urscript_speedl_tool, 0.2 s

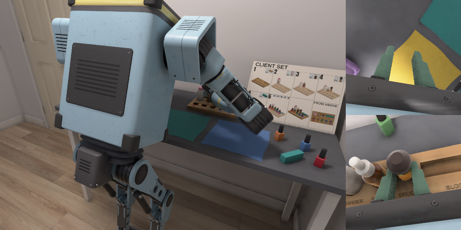R 259 470 1127, 33 64 69, 90 1 -44, 25. L -124 319 1148, 39 92 -1, -4 1 -100, 31. Base. Camera 1314, 0 45 89, 100 -1 0

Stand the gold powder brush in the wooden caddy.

speedl(in_tool([0.000, 0.000, 0.000, 0.00, 0.00, 0.00]), a=5) # right
rq_move(168) # right
speedl(in_tool([0.000, 0.000, 0.000, 0.00, 0.00, 0.00]), a=5) # left
rq_move(183) # left
set_base([0.000, 0.000, 0.00])
